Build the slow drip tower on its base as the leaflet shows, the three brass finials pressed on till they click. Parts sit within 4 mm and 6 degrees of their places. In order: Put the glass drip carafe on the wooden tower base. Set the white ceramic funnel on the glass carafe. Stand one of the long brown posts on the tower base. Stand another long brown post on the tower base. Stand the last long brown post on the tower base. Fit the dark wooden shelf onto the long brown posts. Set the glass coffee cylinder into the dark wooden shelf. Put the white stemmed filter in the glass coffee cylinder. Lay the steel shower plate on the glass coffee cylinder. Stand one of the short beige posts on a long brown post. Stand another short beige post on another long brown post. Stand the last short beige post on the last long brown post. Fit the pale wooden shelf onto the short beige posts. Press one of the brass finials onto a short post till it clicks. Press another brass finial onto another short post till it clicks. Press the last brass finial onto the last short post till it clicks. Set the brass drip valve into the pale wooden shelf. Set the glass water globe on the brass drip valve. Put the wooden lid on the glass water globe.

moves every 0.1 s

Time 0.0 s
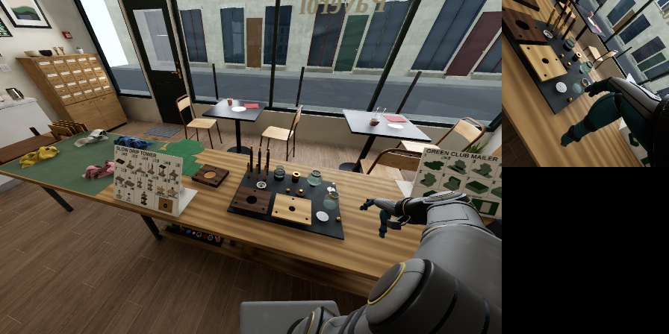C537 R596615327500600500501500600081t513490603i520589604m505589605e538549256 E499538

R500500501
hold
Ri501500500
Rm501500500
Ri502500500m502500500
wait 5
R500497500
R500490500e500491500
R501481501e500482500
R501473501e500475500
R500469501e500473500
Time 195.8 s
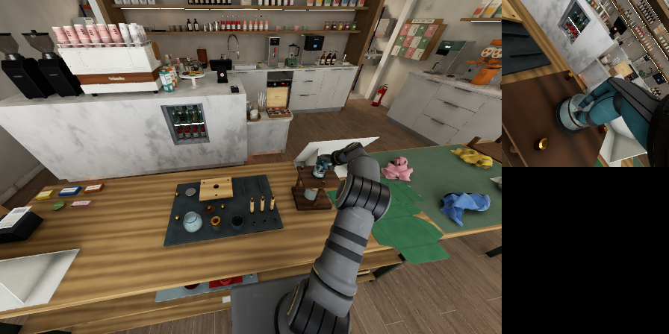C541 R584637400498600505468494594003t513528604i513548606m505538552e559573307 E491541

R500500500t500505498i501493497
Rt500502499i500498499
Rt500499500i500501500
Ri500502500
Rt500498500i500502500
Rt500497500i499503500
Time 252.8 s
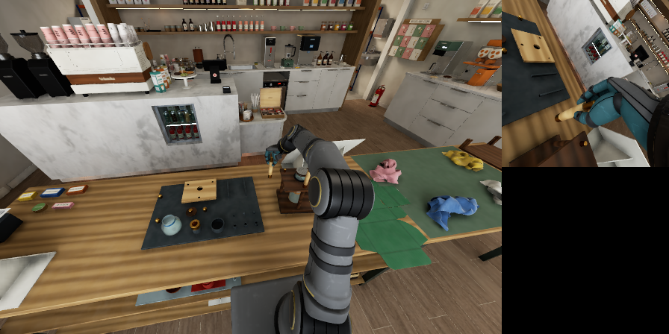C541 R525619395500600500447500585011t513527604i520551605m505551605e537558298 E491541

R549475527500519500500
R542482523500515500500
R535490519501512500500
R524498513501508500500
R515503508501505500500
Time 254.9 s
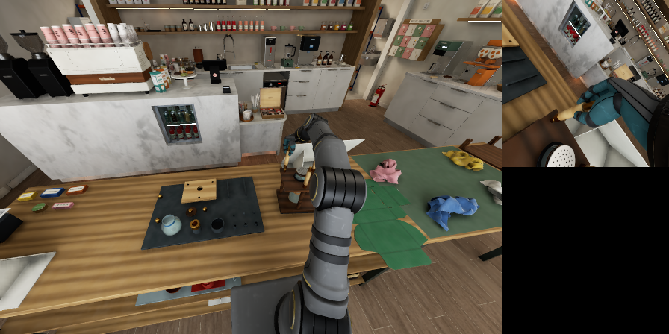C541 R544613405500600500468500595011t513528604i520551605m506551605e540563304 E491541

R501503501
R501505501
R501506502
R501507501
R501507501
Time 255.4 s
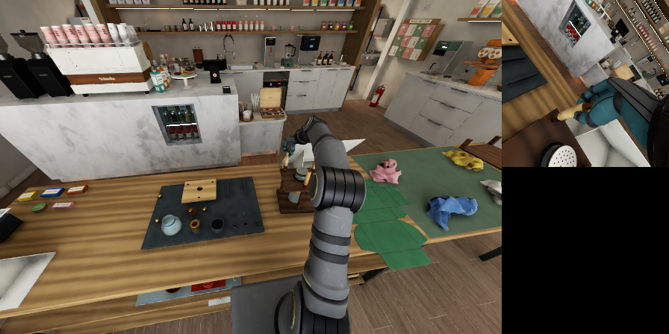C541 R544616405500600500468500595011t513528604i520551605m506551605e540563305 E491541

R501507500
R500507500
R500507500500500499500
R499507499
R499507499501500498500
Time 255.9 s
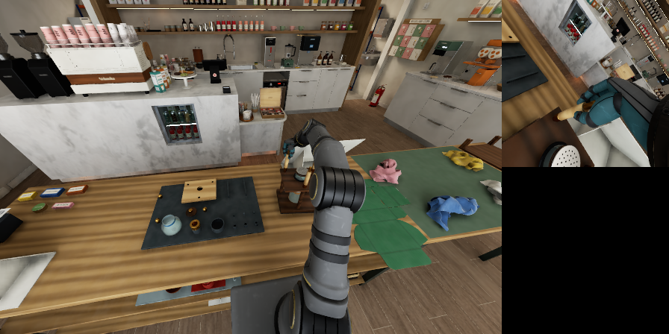C541 R544619405500600500469500595011t513528604i520551605m506551605e540563305 E491541

R499506498502500498500
R499506498
R499506498502500498500
R499506499
hold
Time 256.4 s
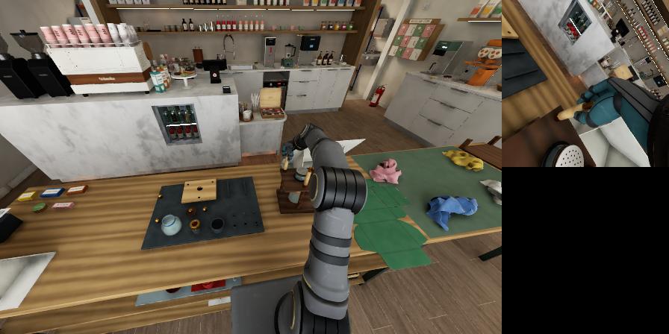C541 R543622405503600503469498595011t513528604i520551605m506551605e540562303 E491541

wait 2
Rt501508497i499495498
Rt500503499i500498499m500499499
Rt500499500i500501500m500501500
Rt500499500i500502500m500502500
Rt500498500i500502500m500502500
Rt500498500i500502500m500502500
Rt500494500i500506500m500506500
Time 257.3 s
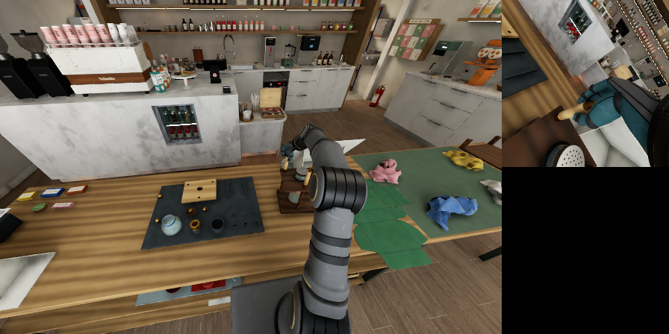C541 R543622405503600503468498595016t512525604i521553605m506554605e540562303 E491541

Ri500507500m500506500
hold
hold
Rt500499500i499501500
Rt500499501
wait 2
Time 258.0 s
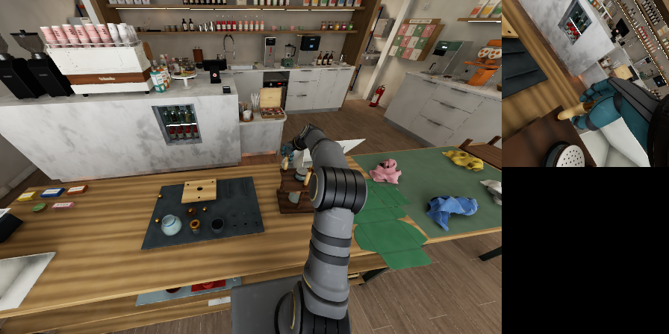C541 R543622405503600503468498595029t512519605i520560605m506560605e540562303 E491541

R500491500t501494500i500506500m499506500
R500481500t501488500i500511500m499512500
R500469500t500484500i500515500m500516500
R501461500t500482500i500517500m500517500
R501461500t500483499i500516500m500517500
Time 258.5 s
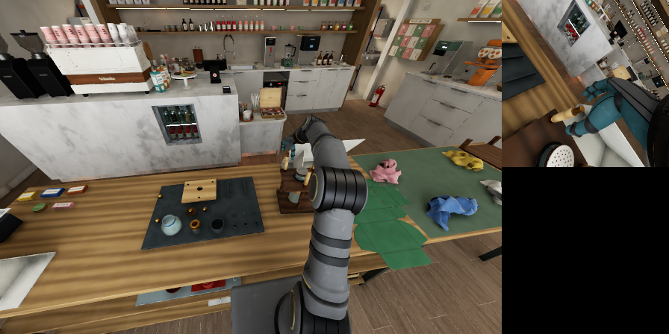C541 R543612405503600503468498595067t513500605i520580606m505579606e539561303 E491541

R501467500
R500480500
R500490500i500501500
hold
hold
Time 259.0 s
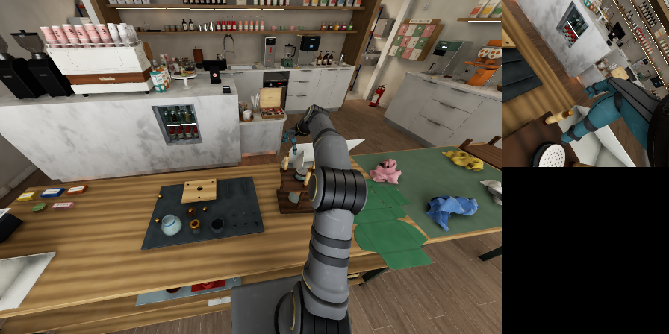C541 R543605405503600503469498595081t513491604i520587605m505588605e539561302 E491541

hold
hold
B500508500
B500523500
B499538499
B499549499
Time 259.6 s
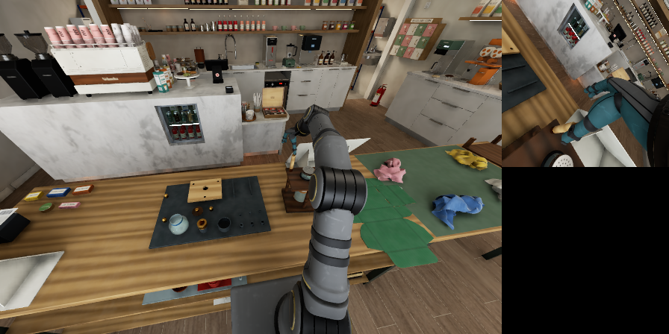C541 R543605404503600503468498595081t513491604i520587605m505588605e541561303 E491541

B499555499
B499556500
B499551500
B499541499
B499528499
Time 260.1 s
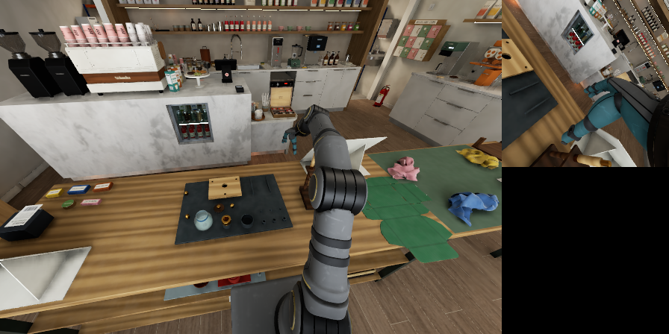C541 R544605405504600503469498595081t513491604i520587605m505588605e541561303 E491541

hold
hold
hold
hold
hold
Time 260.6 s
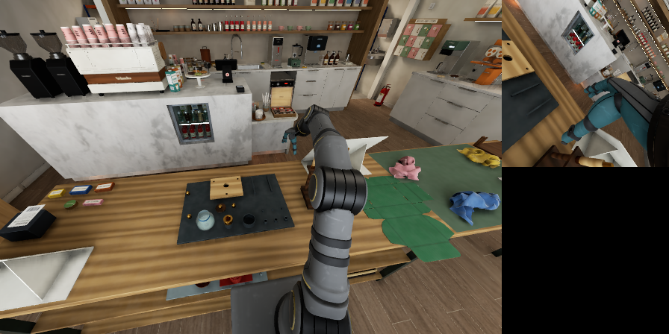C541 R543605405503600503468498595081t513491604i520587605m505588605e539561302 E491541

hold
hold
R493500500
R483501500500501500500
R470510500
R460522500500502500500
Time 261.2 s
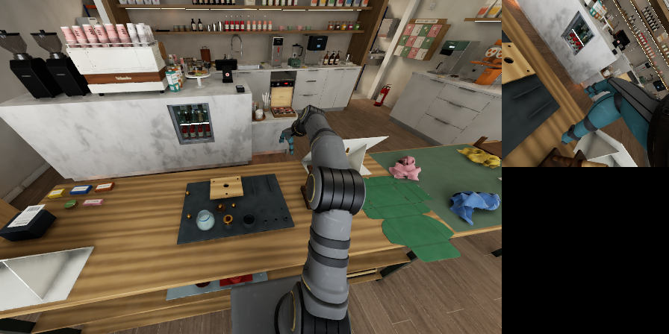C541 R539606405503600503469498595081t513491604i520587605m505588605e537560302 E491541

R451534500500503501500
R447541499499504501500
R446545499499504501500
R446547499499504501500
R446548500500503501500
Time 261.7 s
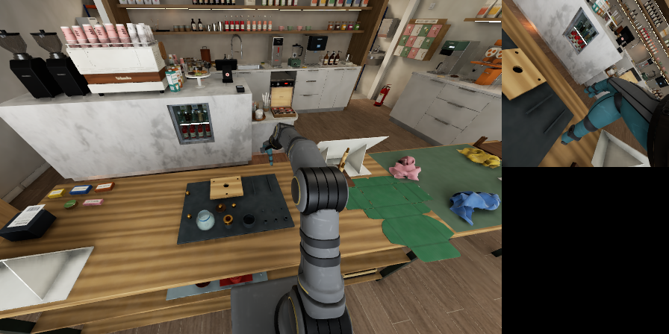C541 R518622405502600501474499597081t513491604i520587605m505588605e529561303 E491541

R447548499500503501500
R448549499500504501500
R448549499500504501500
R448550499500504501500
R449550500500504501500
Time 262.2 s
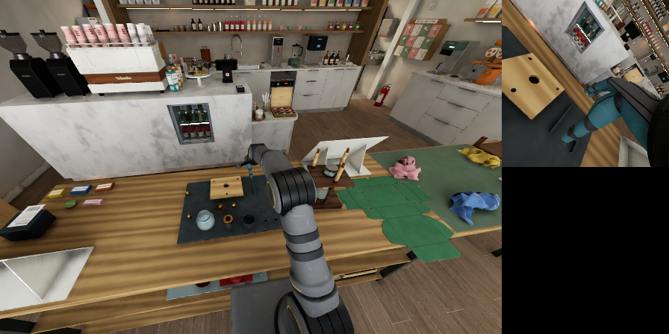C541 R495643405501600501479499598081t513491604i520587605m505588605e517567308 E491541

R450551499500504500500
R450552500500504500500
R452551499500503501500
R455550499500503501500
R462544499
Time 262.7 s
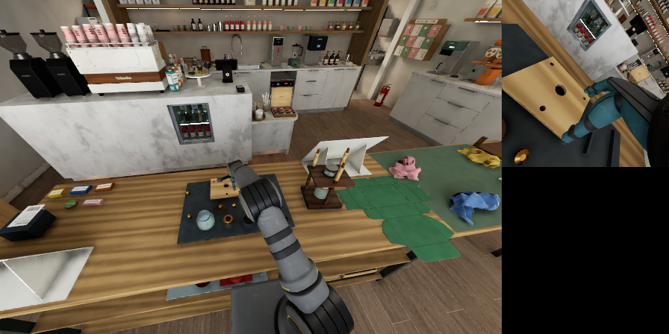C541 R475664406500600500485500599081t513491604i520587605m505588605e502582313 E491541

R469537499500502501500
R480527500
R488518500
R495510500
hold
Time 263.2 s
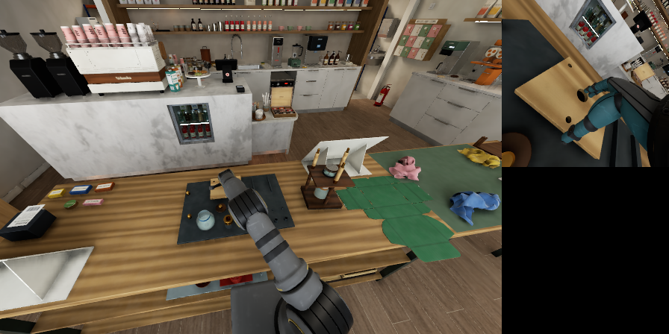C541 R466676406500600500486500599081t513491604i520587605m505588605e496593314 E491541

R500501500
hold
hold
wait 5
R501506499500501500500
R501512499
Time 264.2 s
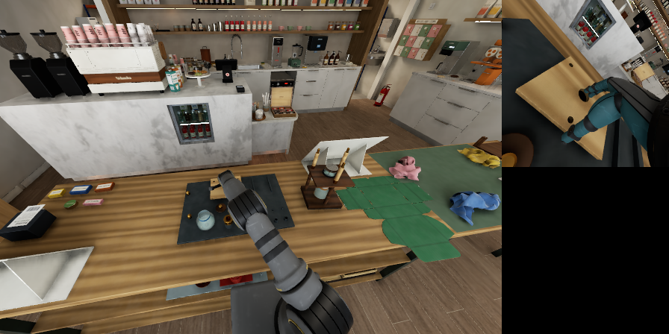C541 R466677405500600500487500599081t513491604i520587605m505588605e496593314 E491541

R501516499
R501516500
R501511500
hold
hold
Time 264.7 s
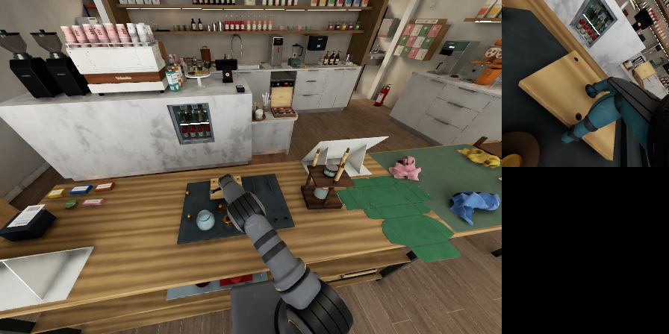C541 R466682405500600500487500599081t513491604i520587605m505588605e495597315 E491541

hold
Rt500505501i500498501m500498500
Rt500507501i500495501m500495500
Ri500496500
Rt500504500i500497500m500495500
Rt500503500i500497500m500495500
Rt500503500i500496500m500495500
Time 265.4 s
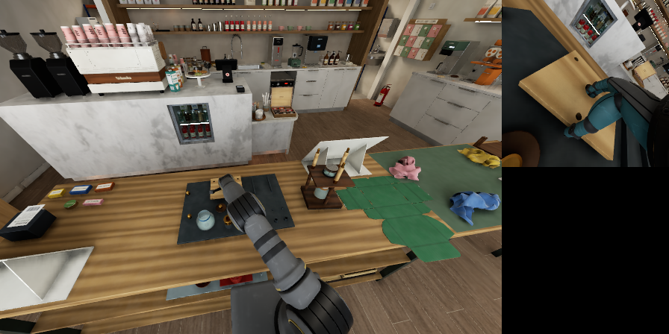C541 R466682405500600500487500599069t513499605i520581606m505581605e495597315 E491541

Rt500499500m500501500
Rt499500500i500502500m500499500
Rt500507501i500500501m500497500
Rt500514501i500495501m500493500
Rt501517501i500492501m500491500
Rt501516500
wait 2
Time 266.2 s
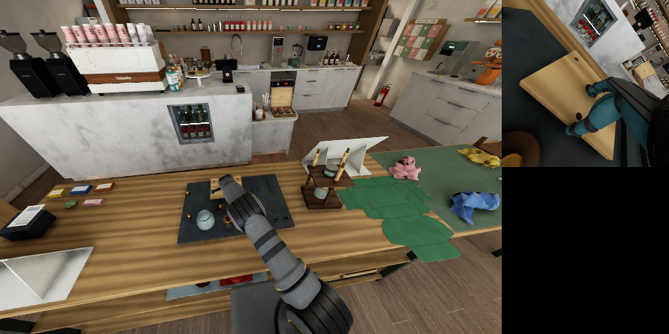C541 R466682405500600500487500599064t513502605i519579606m506579605e495597315 E491541

R501490500
R503480500
R510466499
R519456498500501500500
R529450497
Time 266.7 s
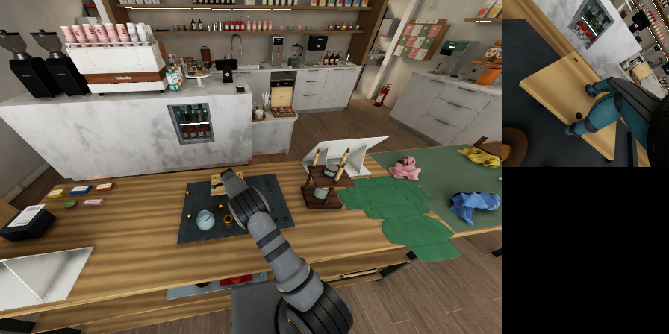C541 R469672405500600500488500599064t513503605i519579606m507579606e497590314 E491541

R538447496
R545448496500501500500
R549449495
R551451495500502500500
R553452494
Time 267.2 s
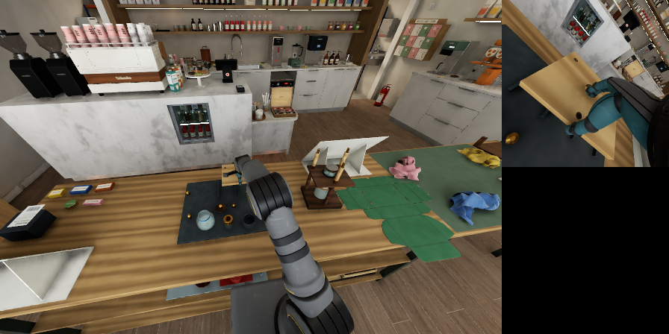C541 R488651403500600500489500599064t513503605i519579606m507579606e508572308 E491541

R554454494500502499500
R555456494
R556457495500502500500t500514500i502494500m498492499
R557458494
R558459494500502500500
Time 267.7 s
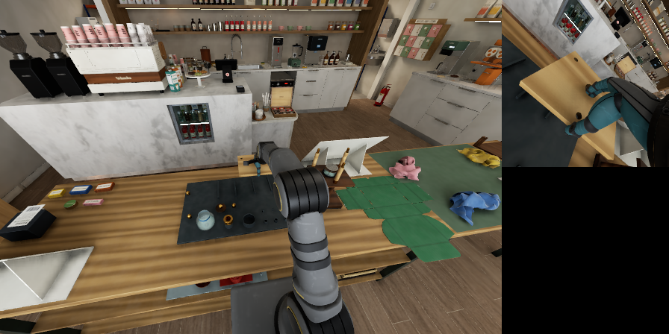C541 R510633400500600500492500600064t513502605i519578606m506579605e521560301 E491541

R558460494
R559462494
R559462494500502500500
R560463494
R560464494500502500500
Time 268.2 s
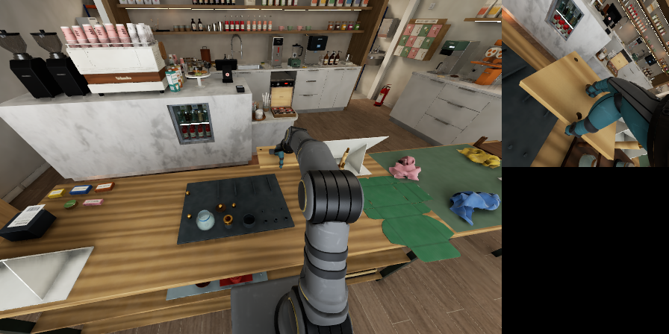C541 R535618397500600500494500600064t513502605i519578606m506579605e530555295 E491541

R561466494
R562468494500501500500
R563469494500502500500
R563470494
R564472493500502500500
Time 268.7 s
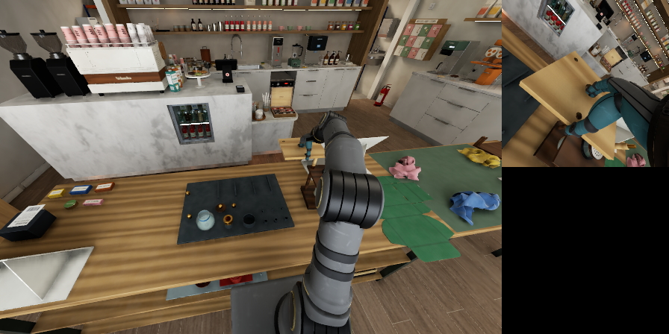C541 R560605393500600500496500600064t513502605i519578606m506579605e538555293 E491541

R564475493
R566478493
R567483493500502500500
R566492493
R562502494
